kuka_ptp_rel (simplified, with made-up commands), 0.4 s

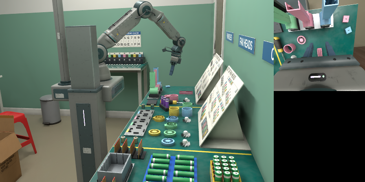R joints 63 45 13 88 0 58 -142, 396 -414 948, 1 24 -97, 100 -2 0, 42. Torso joints 581. Base. Camera -1434 -548 1285, 95 20 -24, 20 -98 -4

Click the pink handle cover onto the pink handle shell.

PTP_REL {A1 -8.22, A2 -2.11, A3 -8.07, A4 10.02, A5 -8.94, A6 -21.04, A7 8.96}
